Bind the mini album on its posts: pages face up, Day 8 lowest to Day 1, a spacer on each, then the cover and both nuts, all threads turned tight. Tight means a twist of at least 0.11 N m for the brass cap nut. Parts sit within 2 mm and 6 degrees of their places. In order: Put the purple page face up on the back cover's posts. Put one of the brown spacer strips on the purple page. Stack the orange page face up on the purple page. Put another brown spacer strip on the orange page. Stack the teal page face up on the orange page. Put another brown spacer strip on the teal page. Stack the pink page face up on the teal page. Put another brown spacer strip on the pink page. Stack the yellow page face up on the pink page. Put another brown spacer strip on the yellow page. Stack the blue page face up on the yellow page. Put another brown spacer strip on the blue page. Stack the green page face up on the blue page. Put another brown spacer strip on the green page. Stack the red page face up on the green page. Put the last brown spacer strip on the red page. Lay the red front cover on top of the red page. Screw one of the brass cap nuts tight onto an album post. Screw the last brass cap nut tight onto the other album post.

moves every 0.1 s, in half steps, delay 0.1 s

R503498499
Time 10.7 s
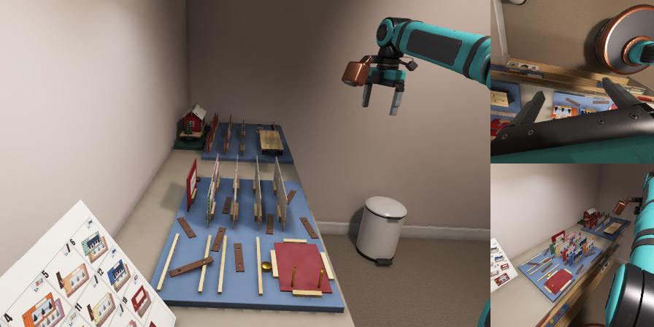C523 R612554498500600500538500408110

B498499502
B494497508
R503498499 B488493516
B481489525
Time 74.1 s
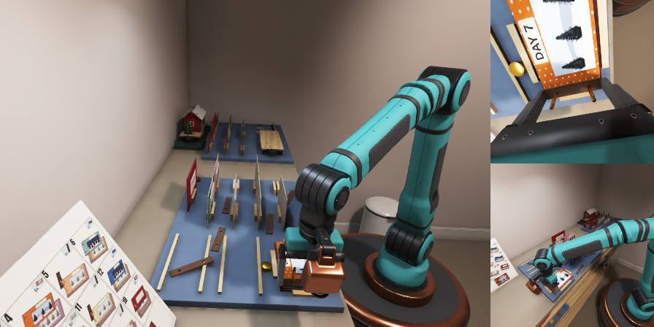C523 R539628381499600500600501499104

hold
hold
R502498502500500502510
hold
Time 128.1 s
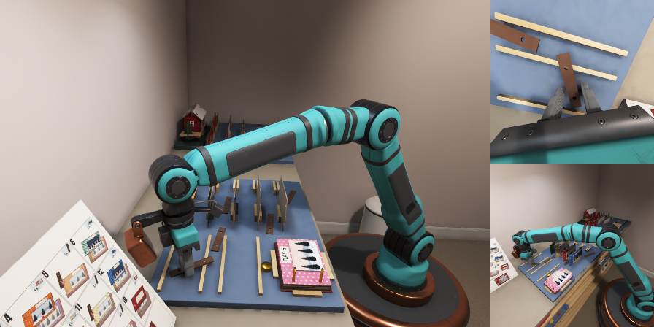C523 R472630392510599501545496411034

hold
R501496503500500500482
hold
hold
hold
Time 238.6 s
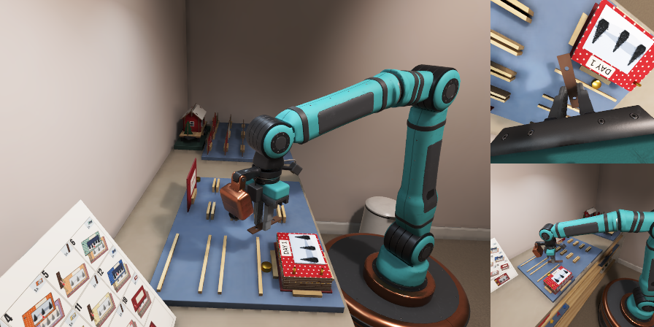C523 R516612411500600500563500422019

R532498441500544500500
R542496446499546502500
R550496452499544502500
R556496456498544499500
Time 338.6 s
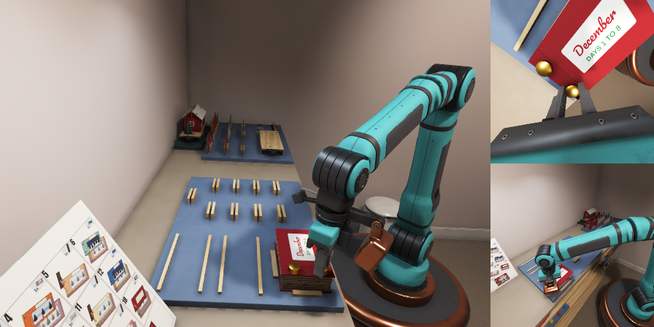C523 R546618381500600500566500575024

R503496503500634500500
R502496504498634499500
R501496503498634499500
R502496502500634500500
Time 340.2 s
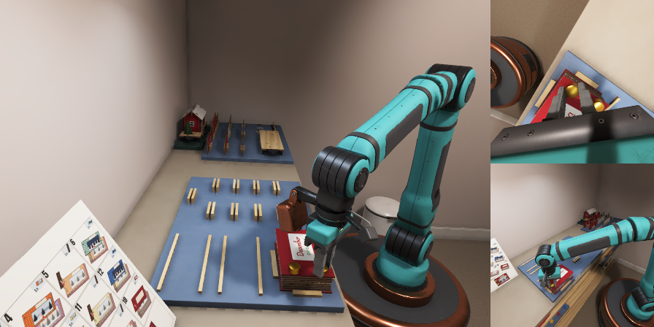C523 R547618381500600499425500433024

R500496503502566501500
R501496503500560500500
R501496503500558500500
R501496503500558500500
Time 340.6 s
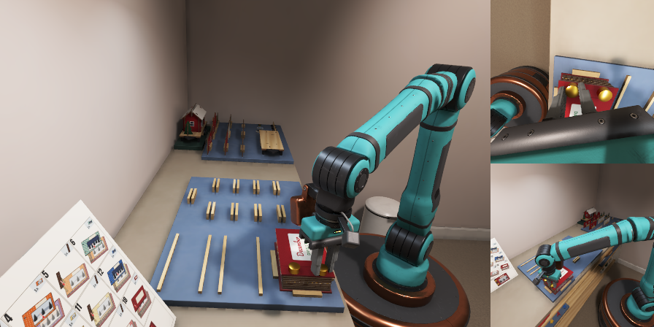C523 R547618381500600500405500470024

R501496502500558500500
R502496502500560500500
R502496504500560500500
R502496502500556500500
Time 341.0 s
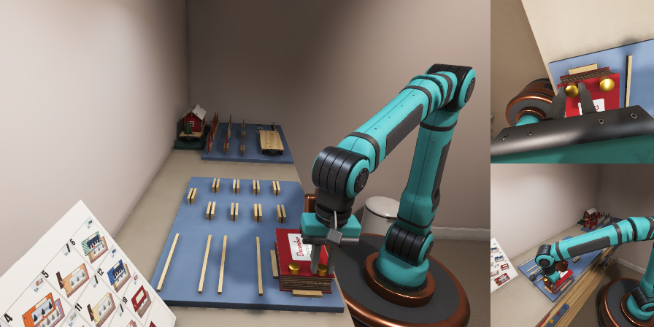C523 R546618381500600500400500505024

R502496502500540500500
hold
hold
hold
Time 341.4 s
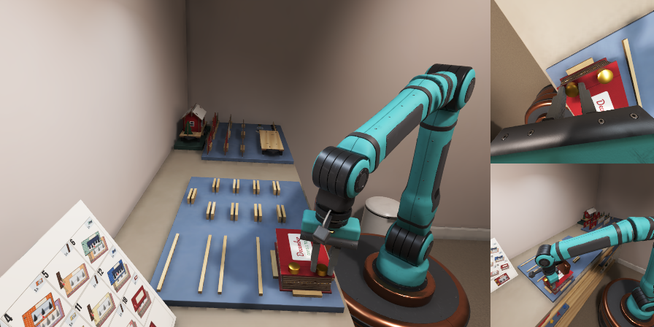C523 R546618381500600500404500526024

hold
R502496501500502500510
hold
hold
hold
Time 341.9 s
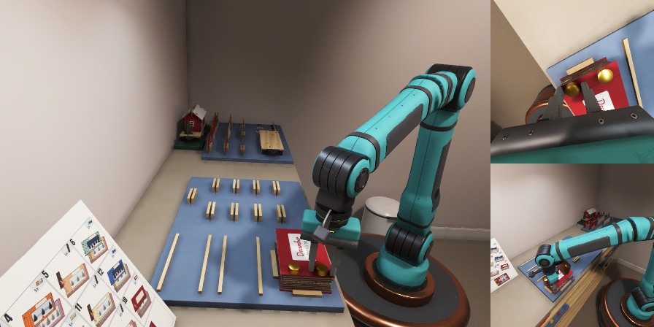C523 R547618381500600500404500527034

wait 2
R501486504
R499472504
R495442512
R490414522
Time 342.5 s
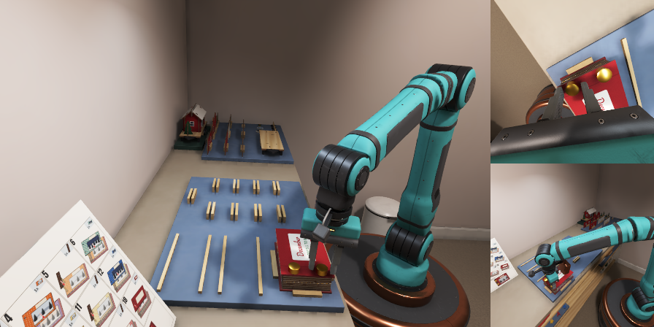C523 R546616381500600500404500527034

R482388532
R480380539
R481400535
R486430525
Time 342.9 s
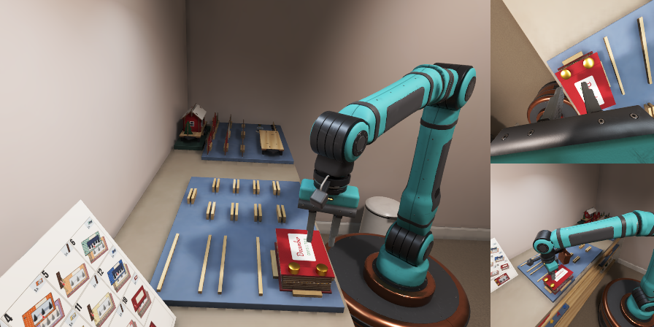C523 R544600385500600500404500527034

R493462512
hold
R501494504
hold
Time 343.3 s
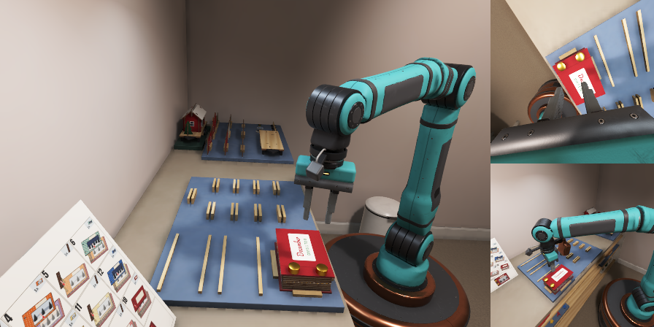C523 R542590388500600500404500527034

hold
hold
hold
hold
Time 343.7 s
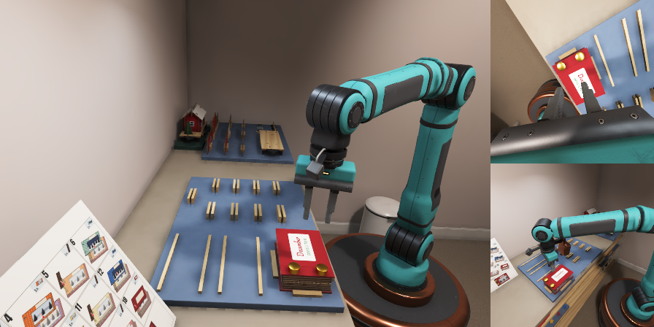C523 R542591388500600500404500527034

hold
hold
hold
hold
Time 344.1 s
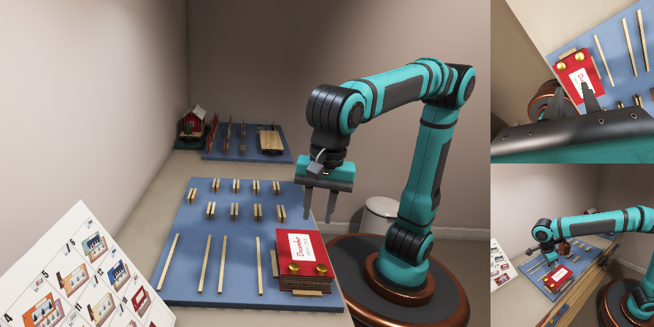C523 R542591388500600500404500527034

done
